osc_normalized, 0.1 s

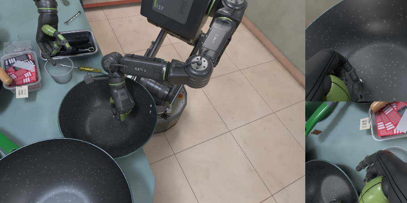R 523 -209 207, 23 87 -42, 46 -48 -74, 51, tips 15 1 124, 15 91 126, 6 43 74, -10 40 66, -22 39 59. L 531 31 21, 16 -7 -98, -41 -91 -1, 0, tips 18 -37 106, 19 -53 108, 7 -43 68, -10 -42 60, -22 -40 54. Camera 849 244 750, -53 -15 -83, -48 86 16

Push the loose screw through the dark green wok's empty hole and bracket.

[0.004, 0.012, -0.004, 0.001, 0.001, 0.007, 0.25, 0.000, 0.027, 0.001, 0.000, -0.029, 0.002, 0.000, 0.000, 0.000, 0.000, 0.000, 0.000, 0.000, 0.000, 0.000, 0.004, 0.000, 0.033, 0.003, -0.026, -0.019, 1.00, 0.000, 0.000, 0.000, 0.000, 0.000, 0.000, 0.000, 0.000, 0.000, 0.000, 0.000, 0.000, 0.000, 0.000, 0.000]
